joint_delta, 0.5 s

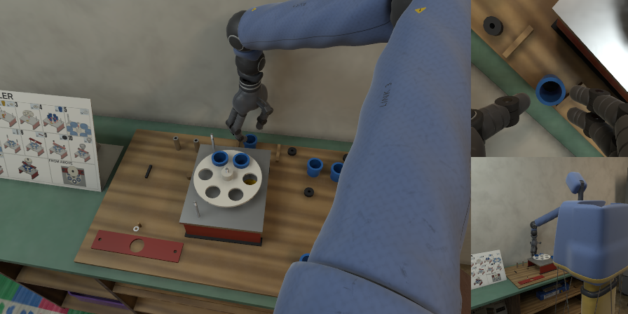R joints 100 27 -125 84 -60 12 23, 868 -201 107, 0 0 -100, -57 82 0, 48, tips 0 -36 177, 15 35 178, -15 34 178. Torso joints 839. Camera 141 -215 907, 61 6 -79, 4 -100 -4

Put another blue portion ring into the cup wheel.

R479497499489511487496499t500500500i500500500m500500500
